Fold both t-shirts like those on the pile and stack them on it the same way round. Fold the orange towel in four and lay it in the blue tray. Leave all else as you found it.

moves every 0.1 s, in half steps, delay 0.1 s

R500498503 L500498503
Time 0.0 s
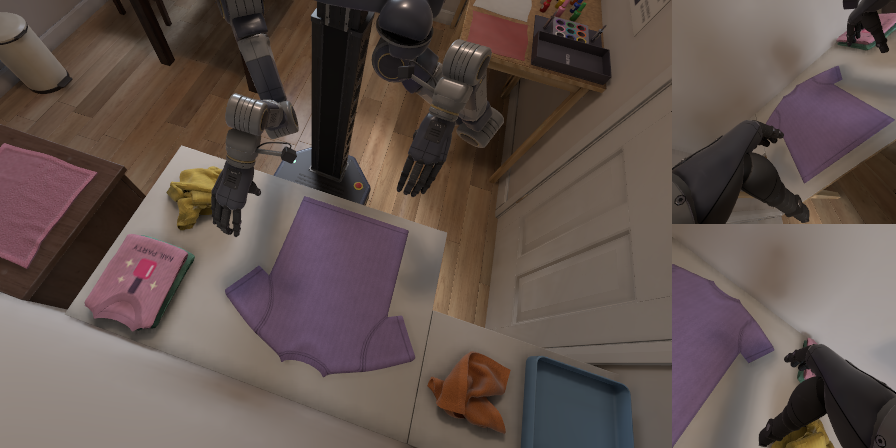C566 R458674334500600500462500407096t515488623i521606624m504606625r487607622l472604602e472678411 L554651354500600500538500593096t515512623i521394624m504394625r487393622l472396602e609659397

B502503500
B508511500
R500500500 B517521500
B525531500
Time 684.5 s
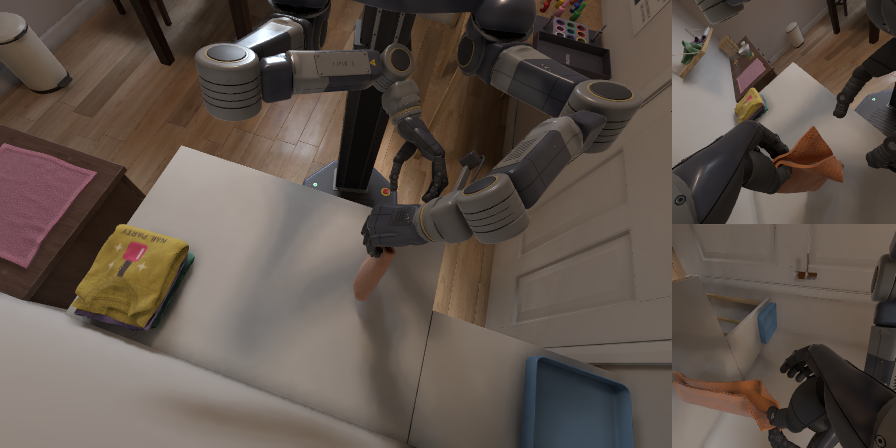C566 R544638333475561424595498468052t515514624i521581626m504581625r487581621l473583609e460594353 L534639305510599496593490466001t513458622i521443625m504442625r487448622l473447609e612591342

R426530541522498491500i500499500m500498500
R426534538522498491500t500499500m500499500r500499500l500498500 L498498504500502500500
R426538532523498490500t500505500i500497500r500499500e384540590 L495498507500514500500
R428540528527496489500t500500501i500499500r500498500e387544614 L490500509499526499500
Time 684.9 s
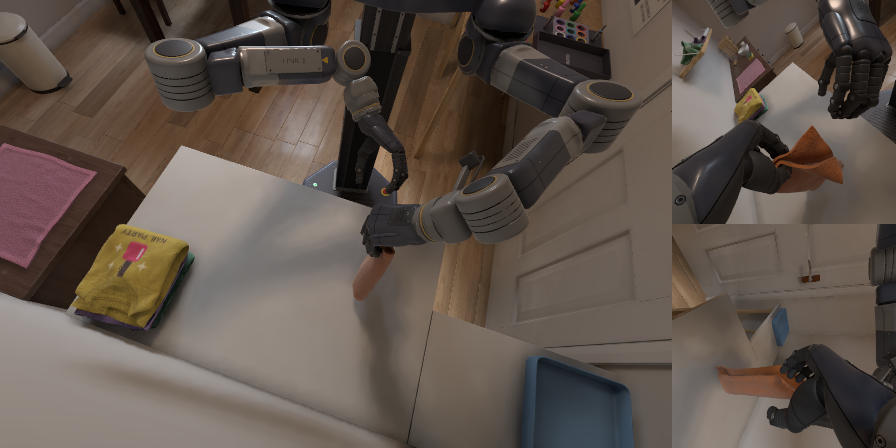C566 R528647341482574435595497469050t515515624i521579625m504580625r487580622l473582609e436602367 L534639305509599496592490462001t513458622i521443625m504442625r487448622l473447609e611592342

R430540521530494489500t500504500i500498500m500498500e398542631 L487500515499534499500
R433540515532494487500t500499500i500500501m500499500l500499500e419532636 L487500515500534500500
R436542507530494486500i500499500m500498500e446520628 L491502514500534500500
R439544501530494486500t499500500m500499500r500499500 L494502514501534499500
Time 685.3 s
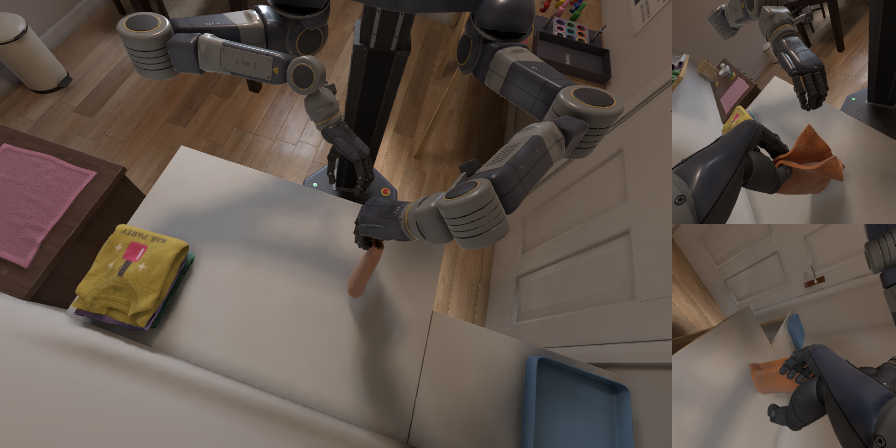C566 R513657345492588454596494473047t515516624i521578626m504579625r487579622l473581609e417609396 L530639307508599493579489440001t514458622i521443625m504442625r487448622l473447609e604594340

R441546497530492486500t499500500m500499500 L492502515501534499500
R442550496530492486500t500501500i500499500r500499500l500499500 L492502515500532500500
R443554497532492487500m500499500 L492502515500532500500e469504499
R448558502532492487500r500499500l500499500 L494504514500534500500e463500498
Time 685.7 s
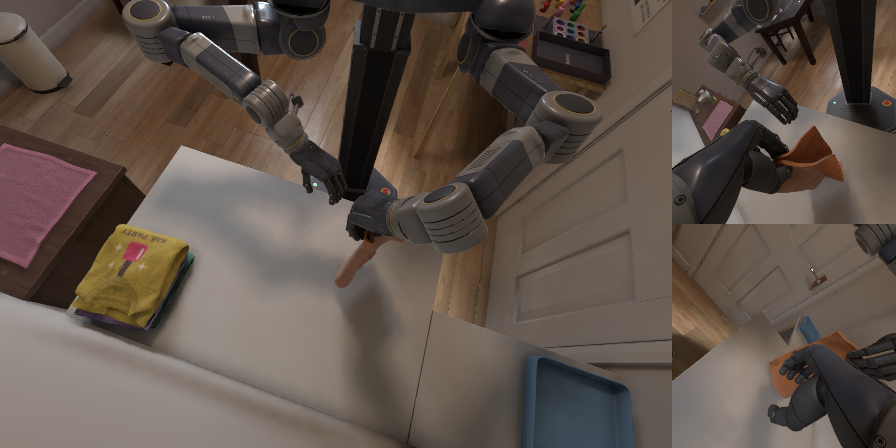C566 R500668345504597475597490476046t515517624i521577625m504578625r487578622l473580609e414618411 L528640310507599491562489422001t514458622i521443625m504442625r487448622l473446609e597595339

R452562503532490487500t501505500i500497500m500498500 L495504515500534500500
R454564506529490487500t500501500i500499500m500499500 L495502518500534500500
R458570511517490489500 L496502517499534499500
R465572515508490490500t500498500i500501500e510552523 L496504517499532499500
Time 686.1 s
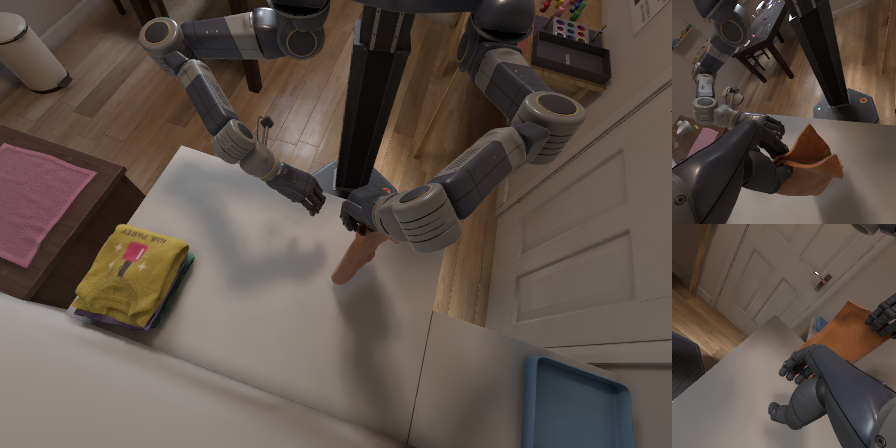C566 R490683346515599496597485480042t515518624i521575625m504576625r487577622l473580609e415631415 L527641313505599490539489409001t515459622i521442625m504443625r487448622l473447609e590596339

R481546512 L495504518500532500500
L498506518499534501500
L499506520497534500500e480498502
L499508520499534499500e480498505
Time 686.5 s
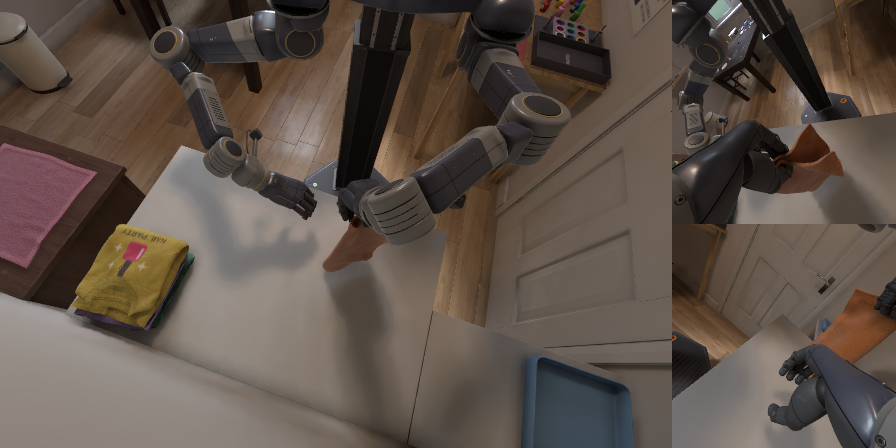C566 R488689348517598497597482483044t515517624i521576625m504576625r487577622l473580609e416635417 L525642316502599488515488402001t515459622i521442625m504443625r487448622l473446609e586597339

L498510521499534499500e483500505
L499510523497532500500e487502501
L499510523499532501500e490502501
L502512523500534500500e489502502
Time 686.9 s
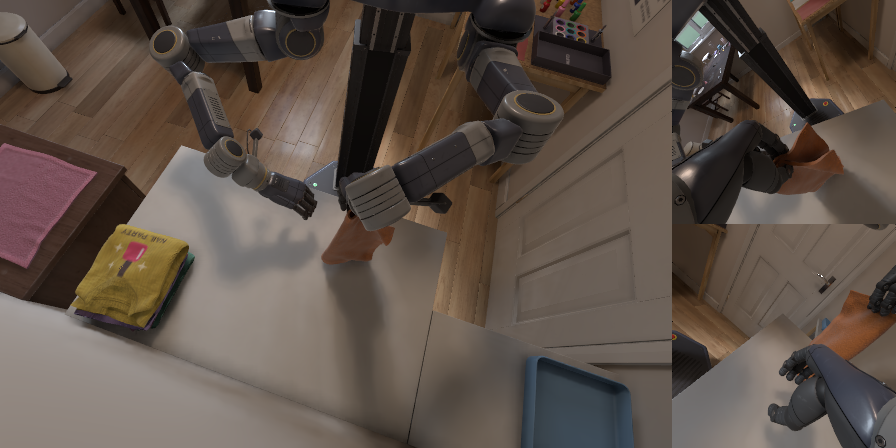C566 R488689348517598497597483483044t515517624i521576625m504576625r487577622l473580609e416635417 L524645321499599487490486401001t516459622i521442625m504443625r487448622l473446609e583596339

L502512523499534499500e490500504
L503510521497530500500e493498501
L502506514500518500500
L503502506500506500500
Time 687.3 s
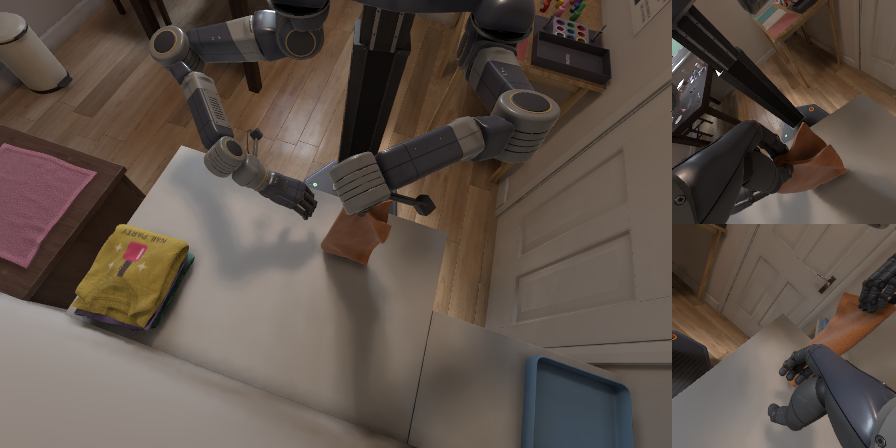C566 R488689348517598497597483483044t515517624i521576625m504576625r487577622l473580609e416635417 L524647324496599486469486406001t516459622i521442625m504443625r487448622l473446609e582596339

hold
hold
hold
hold
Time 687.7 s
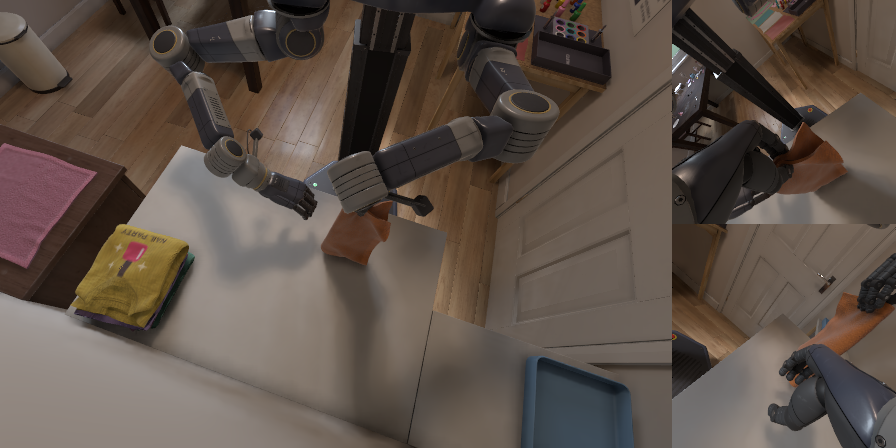C566 R488689348517598497597483483044t515517624i521576625m504576625r487577622l473580609e416635417 L524647324496599486469486406001t516459622i521442625m504443625r487448622l473447609e582596339

L503496503
R504498502
L503498503
hold
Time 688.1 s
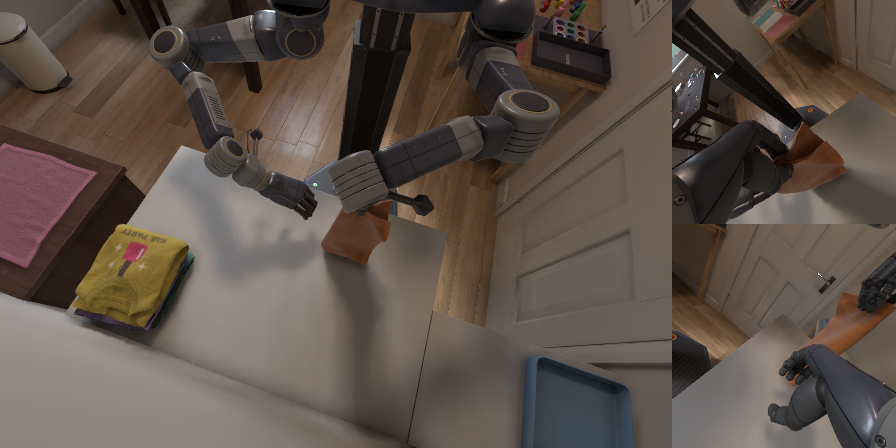C566 R488688348517598497597483482044t515517624i521576625m504576625r487577622l473580609e416635417 L524647324496599486469486406001t516459622i521442625m504443625r487448622l473447609e582596339

hold
hold
hold
L505512514496500501500
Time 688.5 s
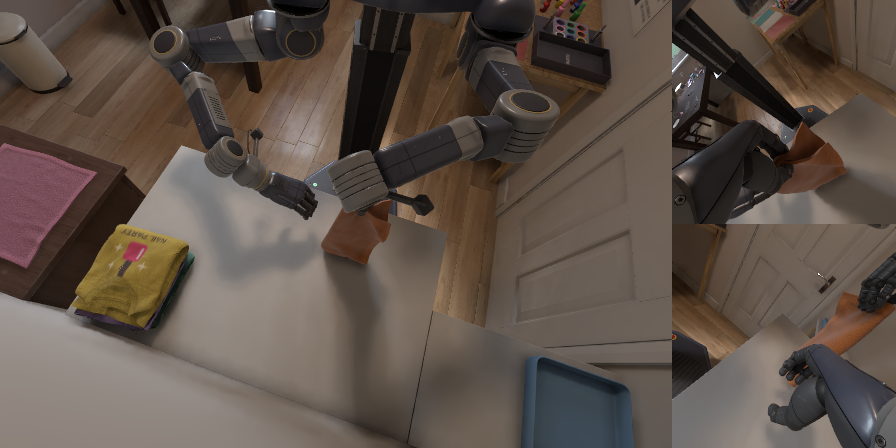C566 R488688348517598497597483483044t515517624i521576625m504576625r487577622l473580609e416635417 L524647325496599486469486406001t516459622i521442625m504443625r487448622l473446609e582596339

L510524526493500504500
L514528530491500505500
L513526532491500502500
L513520535494500503500e523498498
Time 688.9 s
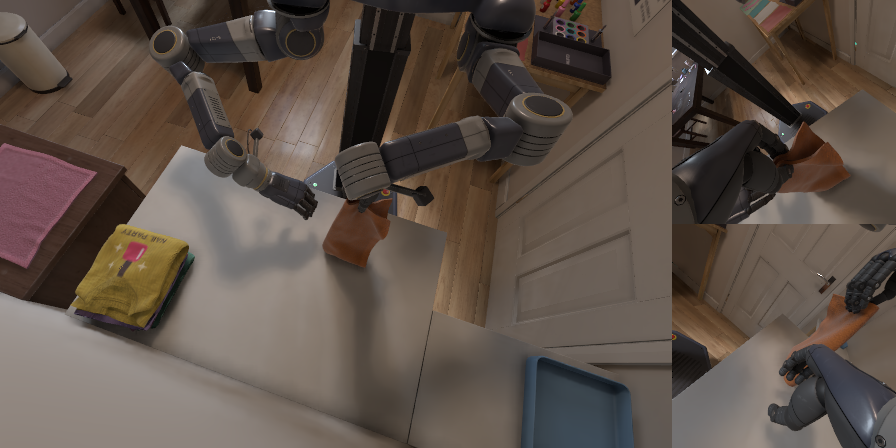C566 R488688348517598497597483483044t515517624i521576625m504576625r487577622l473580609e416635417 L526653330494598480470479407001t516459623i521442625m504443625r487448622l473447609e589597338

L514516536e521494500
L514514536497500500500
L515512538
L515512538497500503500
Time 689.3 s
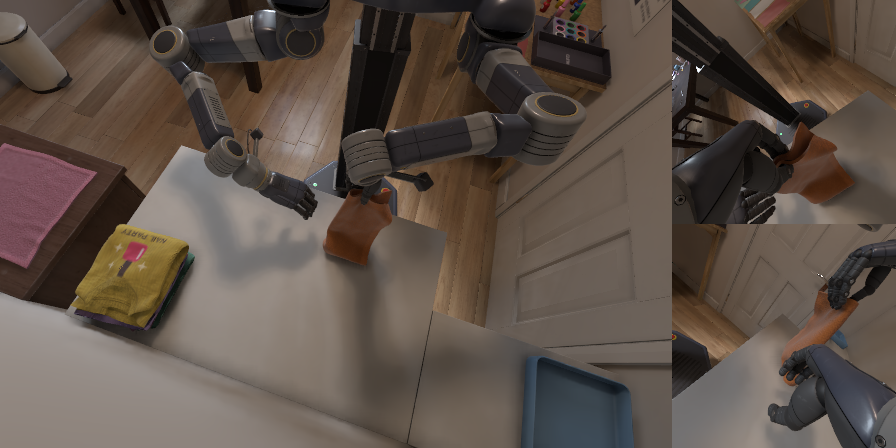C566 R488688348517598497597483483044t515517624i521576625m504576625r487577622l473580609e416635417 L528656338494597478470477408001t516459623i521442625m504443625r487448622l473447609e594596338

L515512538
L514514536500500500500
L513516535503500500500e507506499
L513518535504500499500e510506499
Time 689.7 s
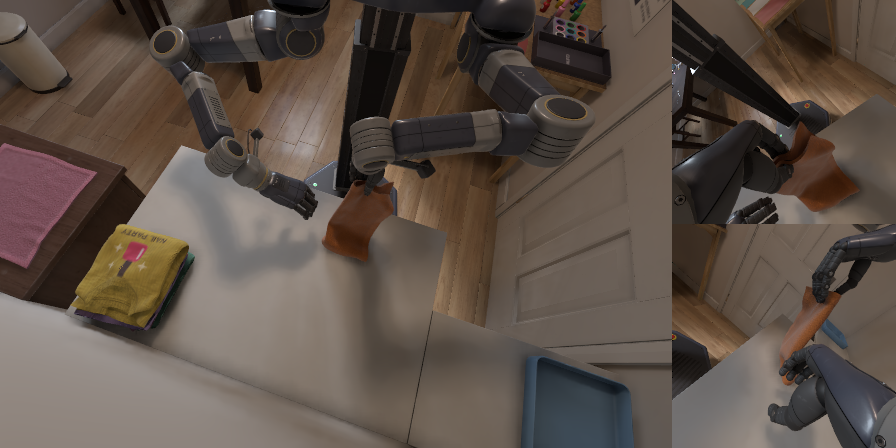C566 R488688348517598497597483483044t515517624i521576625m504576625r487577622l473580609e416635417 L531660345493597477470476408001t516459623i521442625m504443625r487448622l473447609e597597338

L513518535506500497500e507506499
L514518533506500497500
L514520533506500497500
L513524529507500499500
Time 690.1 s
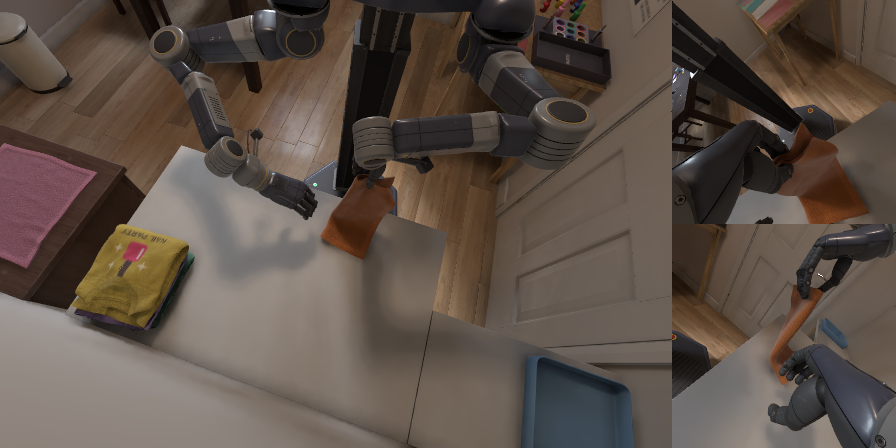C566 R488688348517598497597483482044t515517624i521576625m504576625r487577622l473580609e416635417 L533664352495598481469481407001t516459623i521442625m504443625r487448622l473447609e599599338

L511526527509500498500
L510530523511500498500
L508532520514500495500e496528496
L508534515514500495500e492524497
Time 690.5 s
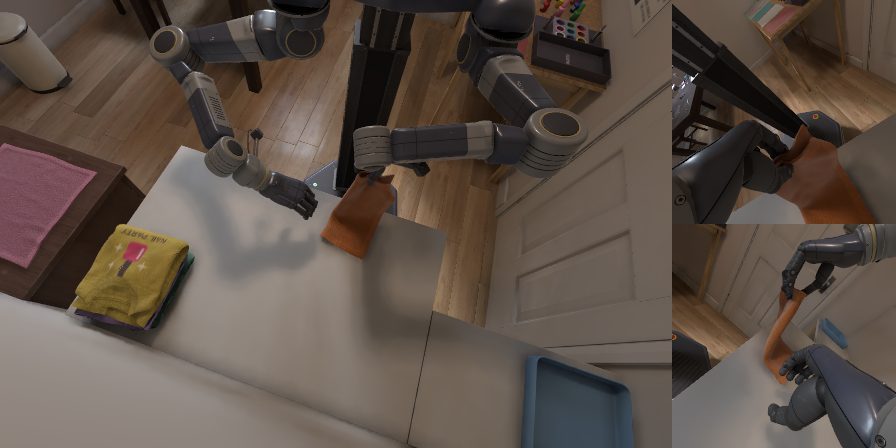C566 R488688348517598497597483483044t515517624i521576625m504576625r487577622l473580609e416635417 L535671357497599490469489405001t516459622i521442625m504443625r487448622l473447609e599605337

L505532512513500496500
L504520507509500498500
L504506504
L503500503
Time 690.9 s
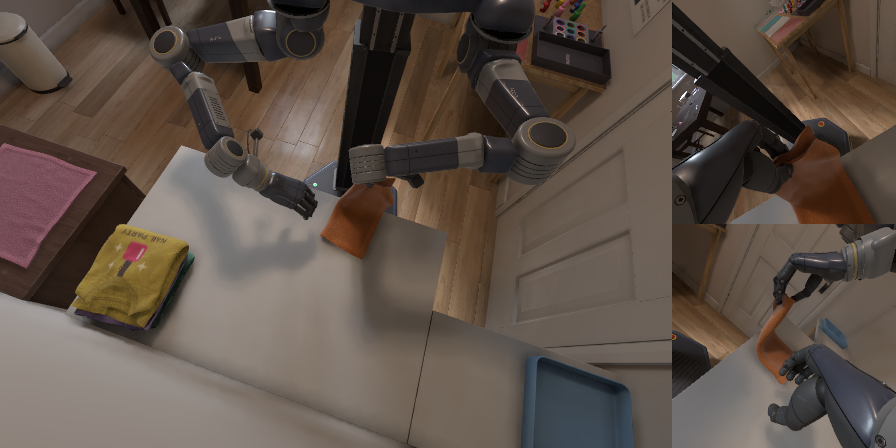C566 R488688348517598497597483482044t515517624i521576625m504576625r487577622l473580609e416635417 L536675359499600496469496405001t516458622i521442626m504443625r487448622l473447609e598609337

hold
hold
hold
hold
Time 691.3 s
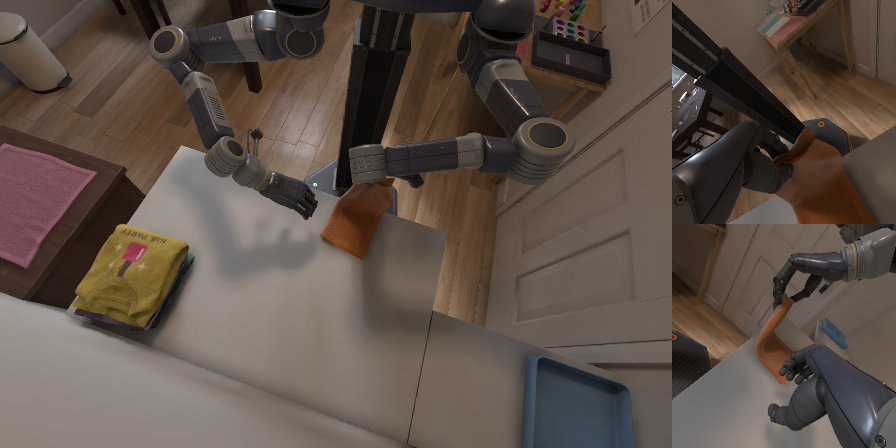C566 R488688348517598497597483483044t515517624i521576625m504576625r487577622l473580609e416635417 L536675359499600496469496405001t516458622i521442626m504443625r487448622l473447609e598609337

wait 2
L505498514
L509500530499500501500
L508500536
L508500536499500501500e506494500
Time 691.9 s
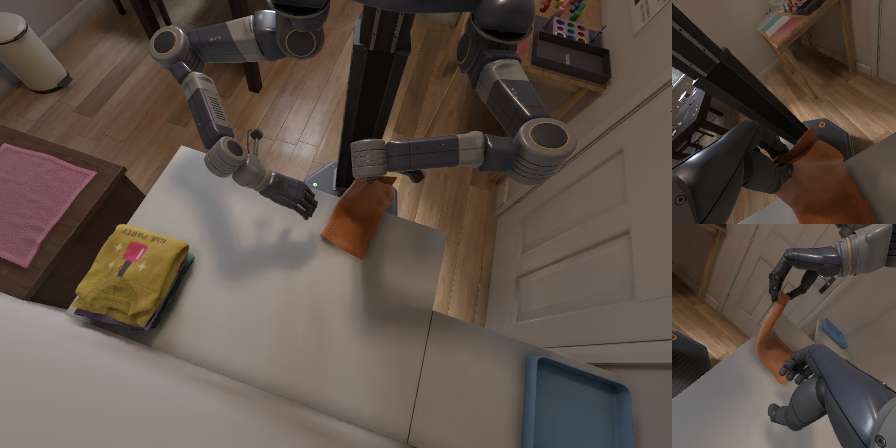C566 R488688348517598497597483483044t515517624i521576625m504576625r487577622l473580609e416635417 L537675364499600496469495405001t516458622i521442626m504443625r487448622l473447609e599609337

L508500536
L508502533497500500500
L507506531500500500500
L504508526503500500500
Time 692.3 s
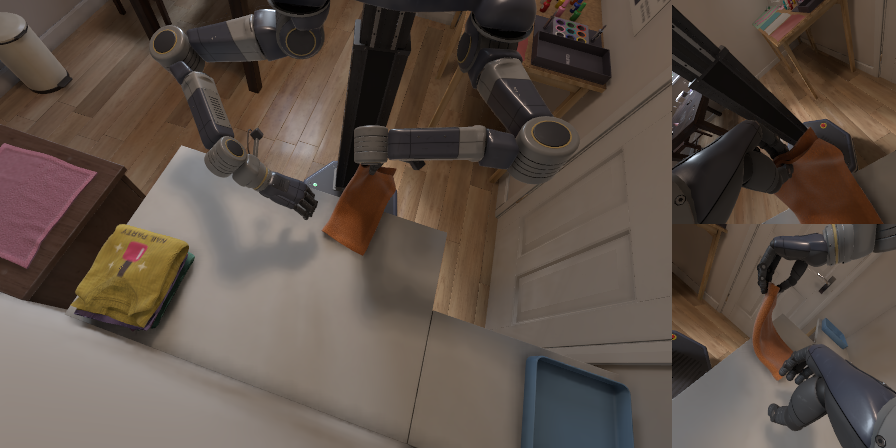C566 R488689348517598497597483483044t515517624i521576625m504576625r487577622l473580609e416635417 L538676371499600494469494405001t516458622i521442626m504443625r487448622l473447609e599609337

L500516508511500498500
L496524490519500494500e487528498
L491522478520500492500
L489514473517500495500
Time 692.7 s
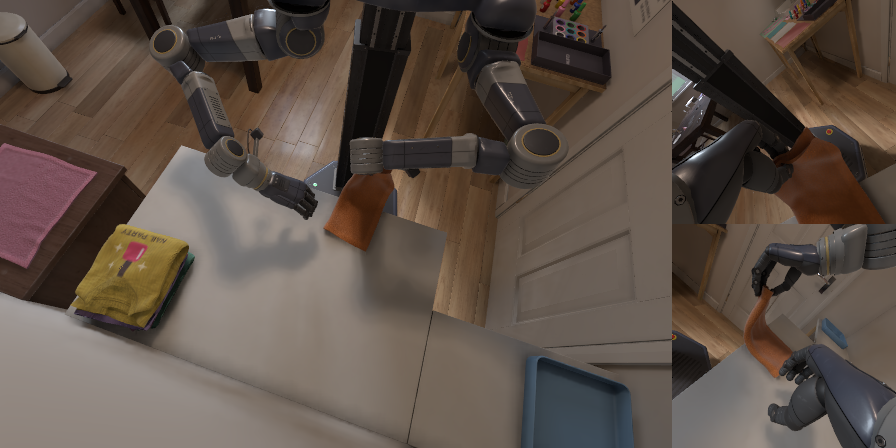C566 R488688348517598497597483483044t515517624i521576625m504576625r487577622l473580609e416634417 L537680370502600506469506405001t516458622i521442626m504443625r487448622l473447609e597614336

L490512471514500495500
L490510471512500495500
L490512471512502495500
L490514471513504496500e469516501
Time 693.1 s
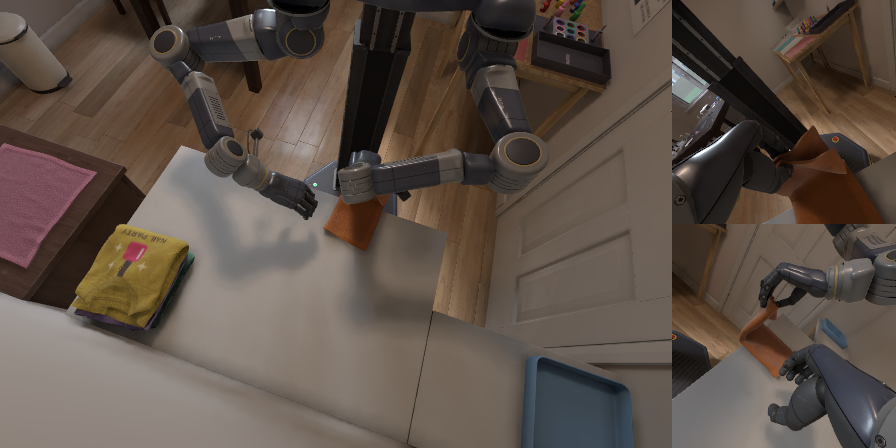C566 R488688348517598497597483483044t515517624i521576625m504576625r487577622l473580609e416634417 L534683364506598516469517406001t516458622i521442626m504443625r487448622l473447609e592619337

L490516474513504496500e464516503
L489514473512502495500
L491516473512502495500
L494516476510504496500
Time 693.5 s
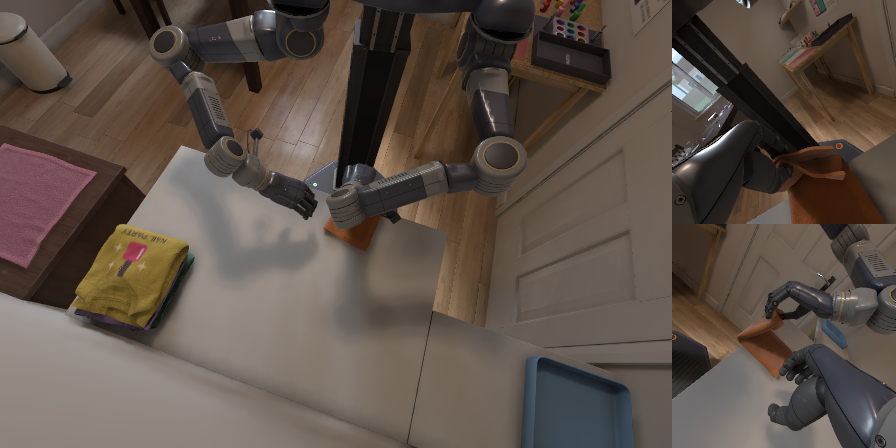C566 R488688348517598497597483483044t515517624i521576625m504576625r487577622l473580609e416635417 L532687358510596526468528410000t516458622i521442626m504443625r487448622l473447609e584624337

L496510487
hold
hold
hold
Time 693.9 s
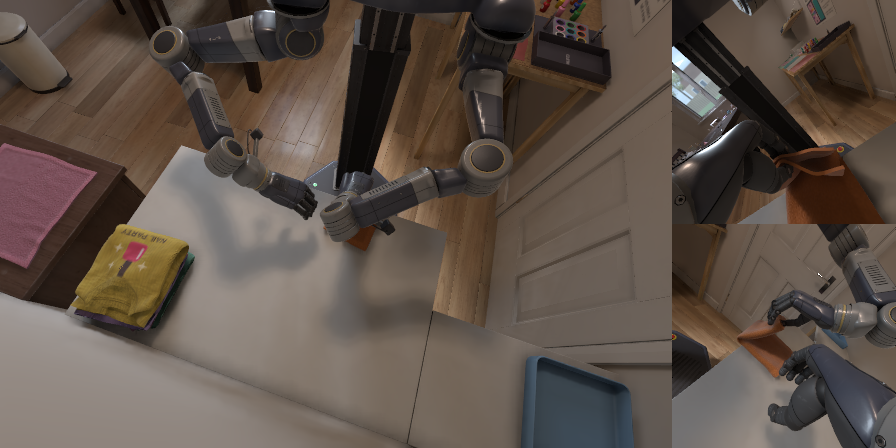C566 R488688348517598497597483483044t515517624i521576625m504576625r487577622l473580609e416635417 L531688356511595528467530411000t516458622i521442626m504443625r487448622l473447609e582625338

L503498500
hold
hold
hold
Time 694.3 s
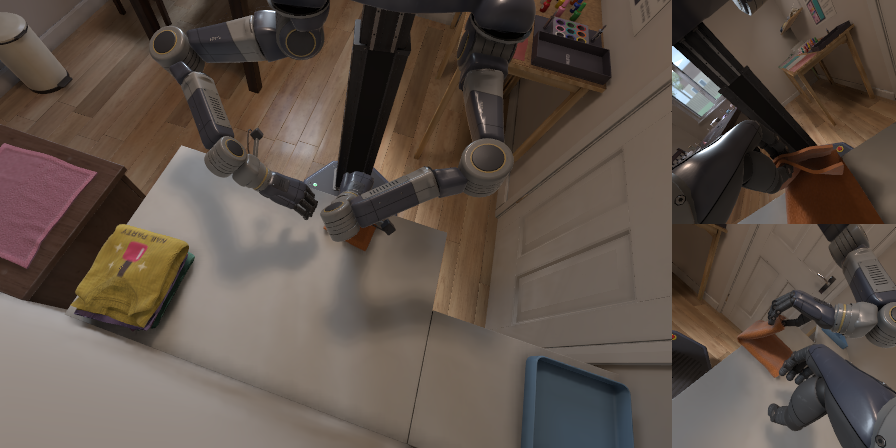C566 R488688348517598497597483483044t515517624i521576625m504576625r487577622l473580609e416635417 L531688356511595528467530411000t516458622i521442626m504443625r487448622l473447609e582625338

hold
L496502490
L494504478499502501500
L493506474499504501500
L493508474497506500500e471496507
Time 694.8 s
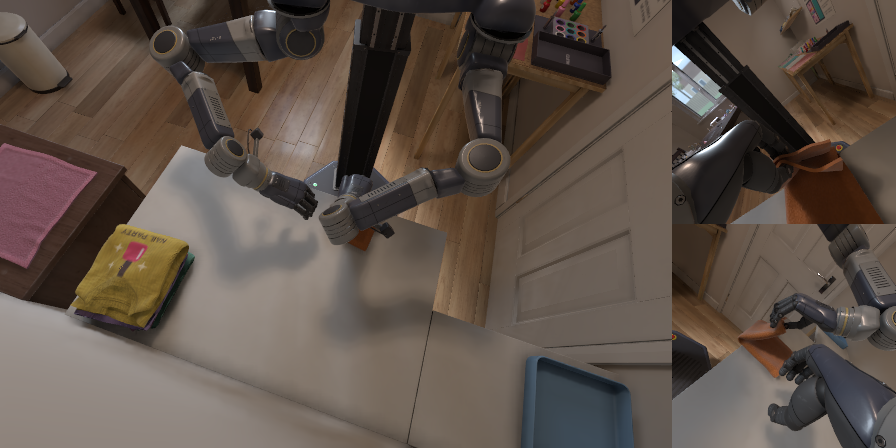C566 R488688348517598497597483483044t515517624i521576625m504576625r487577622l473580609e416635417 L530689352511596527466530411000t516458622i521442626m504443625r487448622l473447609e579626339

L493510474496506501500
L493510474
L494510476494504503500
L494512476493504504500
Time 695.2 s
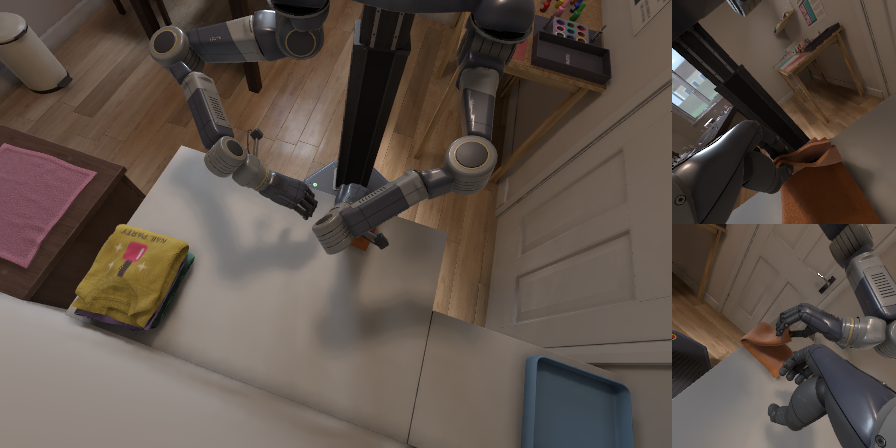C566 R488688348517598497597483482044t515517624i521576625m504576625r487577622l473580609e416635417 L528691346511596525463528411000t516458622i521442626m504443625r487448622l473447609e573626340

L495514477491504505500
L495514480490504504500
L495516480490504504500
L494516481491504505500
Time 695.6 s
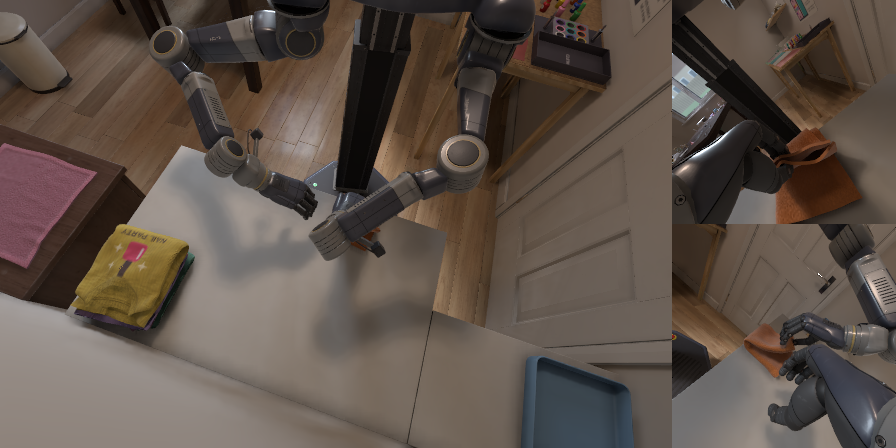C566 R488688348517598497597483483044t515517624i521576625m504576625r487577622l473580609e416635417 L526694341509598518459521411001t516458622i521442626m504443625r487448622l473447609e570626341

L496510490494502503500
hold
hold
L504498502
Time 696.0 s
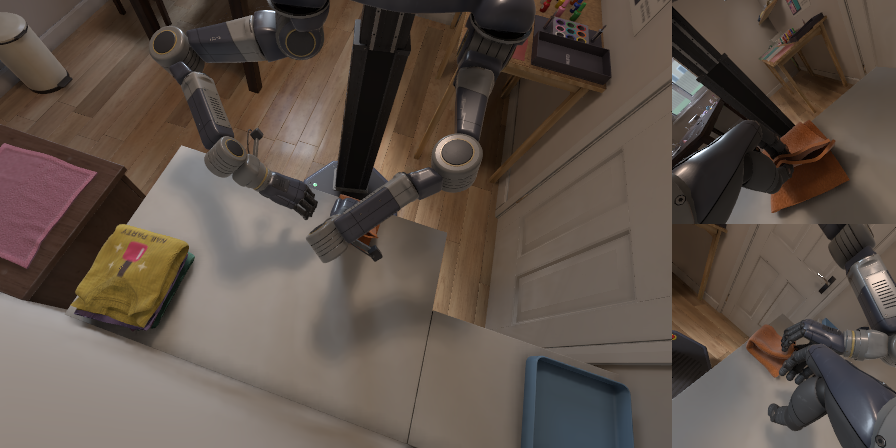C566 R488688348517598497597483483044t515517624i521576625m504576625r487577622l473580609e416635417 L525696338508599515458517411001t516458622i521442626m504443625r487448622l473447609e569626341

hold
hold
hold
L500508500504500499500
L501518499507500496500e465512515
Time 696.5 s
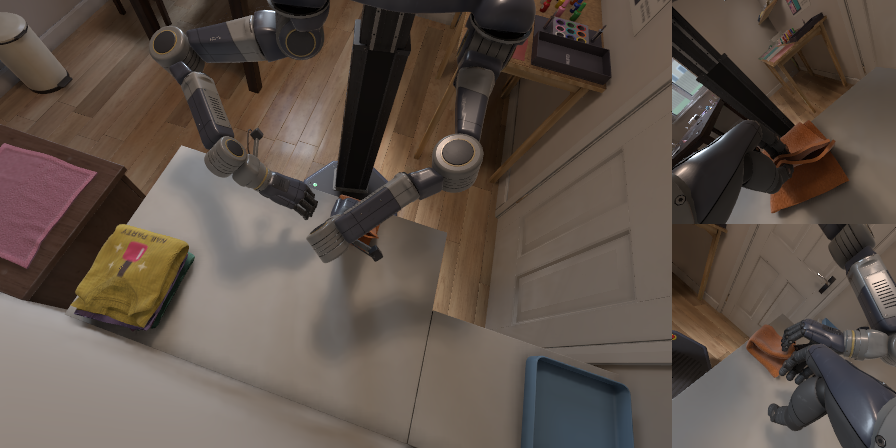C566 R488688348517598497597483483044t515517624i521576625m504576625r487577622l473580609e416635417 L525696338508598516458517411001t516458622i521442626m504443625r487448622l473447609e568627342

L506526500510500493500e448500523
L500520494506500497500e444488524
L495508491493500504500t500494498i500506498m500502499r500498500l500497500e478478506
L496500493484500509500t499503501i500501499m500498500r500493500l500494500e520470487
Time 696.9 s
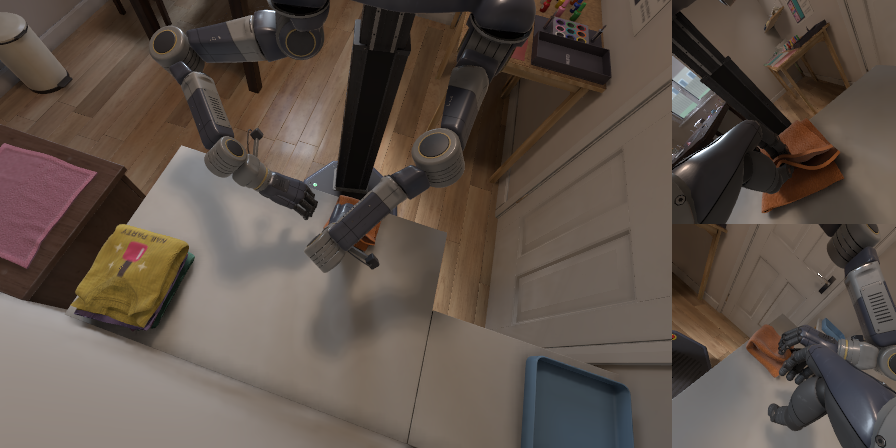C566 R488689348517598497597483483044t515517624i521576625m504576625r487577622l473580609e416635417 L525701337510597520459523412001t516458622i521442626m504443625r487448622l473446609e560625345

L502498493478500512500t499515502i500491500m500489500r500484500l500489500e541468476
L500498492474500513500t499510502i500497500m500495500r500492500l500493500
L498498491474500513500t499515501i500489500m500490500r500491500l499487500e538472482
L495496491475500512500t500504500i500497500m500498500r500498500l500494500
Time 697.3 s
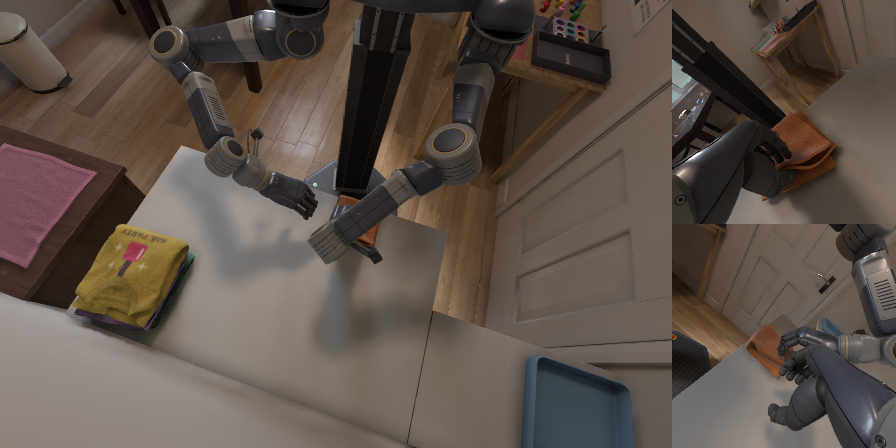C566 R488688348517598497597483483044t515517624i521576625m504576625r487577622l473580609e416635417 L524701334502600503458504410018t515470624i521437626m504436625r487436622l473436609e569618340

L495496491475500512500t500510500i500490500m500490500r500490500l500489500
L496494490477500513500r500491500l500492500
L498494491478500512500i500494500
L499492493481500509500t500502500i500499500m500499500r500498500l500499500
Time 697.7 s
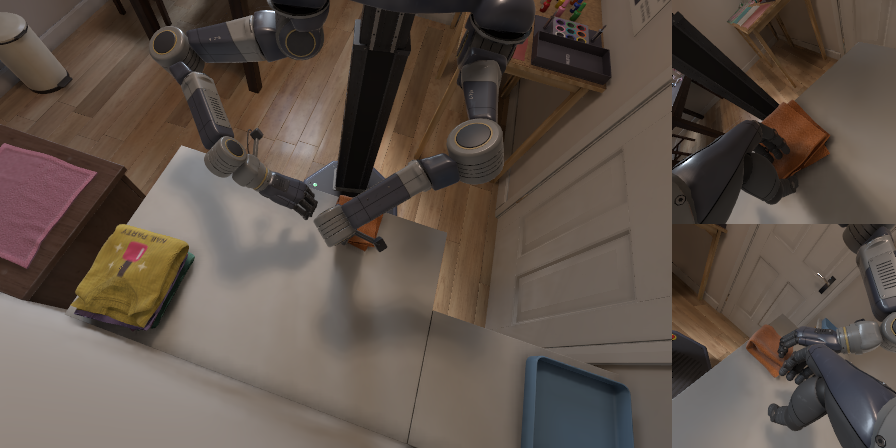C566 R488688348517598497597483482044t515517624i521576625m504576625r487577622l473580609e416635417 L522701331494599485458484411039t515480625i521426626m504426625r487425622l472423609e575611339

L500482497485500508500t500502500i500498500m500498500r500498500l500498500
L501468501487500506500t500503500i500497500m500497500r500498500l500497500
L505448512487500506500t500505500i500495500m500496500r500496500l500496500e525448501
L512438522485500508500t500503500i500497500e531434504
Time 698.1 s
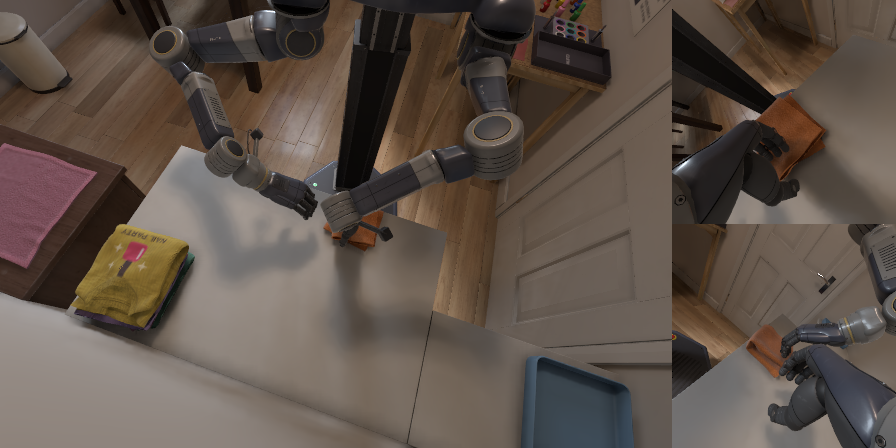C566 R488689348517598497597483483044t515517624i521576625m504576625r487577622l473580609e416635417 L522695330488596474459471413045t515483625i521423626m504423625r487423622l472420609e580603338

L521456535487498506500t500506500i500495500m500495500r500495500l500495500e534446504
L525482545490496504500t500503500i500497500m500497500r500497500l500497500e528466504
L526496546493496504500t500507500i500494500m500494500r500494500l501497500e525474504
L528498545493496504500t500503500i500497500m500497500r500497500l500497500e524474505
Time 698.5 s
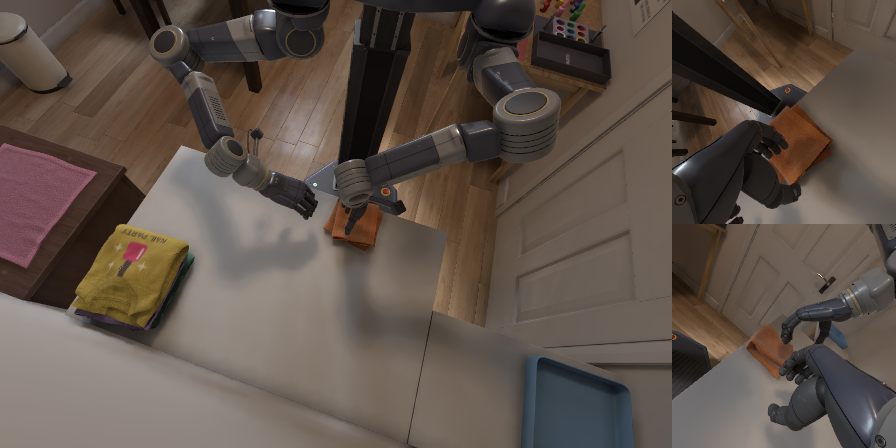C566 R488689348517598497597483483044t515517624i521576625m504576625r487577622l473580609e416635417 L526688337485592465462461416055t515488625i521418626m504418625r487418622l472416609e587593339

L529496547493496504500t500507500i500493500m500493500r500493500l500494499
L528496548493496504500t501504500i500496500m500496500r500496500
L526496546493496504500t501507500i500493500m500493500r500493500l500494498e520488504
L526496546491496502500i500496500m500496500e521496500
